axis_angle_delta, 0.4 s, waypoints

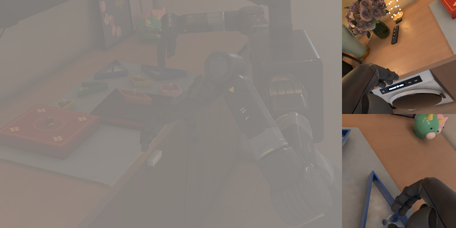R 420 -653 58, 0 0 -100, 18 -98 0, 19, tips 16 31 124, 24 64 125, 6 65 125, -10 40 65, -21 39 59. L 324 376 242, 0 0 -100, -100 0 0, 96, tips 15 12 123, 21 -106 124, 4 -106 125, -13 -107 122, -28 -104 102. Base. Camera 281 1496 837, 4 -91 -42, -100 -6 4

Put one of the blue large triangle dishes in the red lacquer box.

right position: 0.0 0.0 -0.7; gripper: 2.0; thumb: 0.0 0.1 0.0; index: 0.0 0.0 0.0; middle: 0.0 -0.1 0.1; ring: 0.0 0.0 0.1; little: 0.0 0.0 0.0
left position: 0.0 0.0 0.0
base: -0.1 0.1 0.1
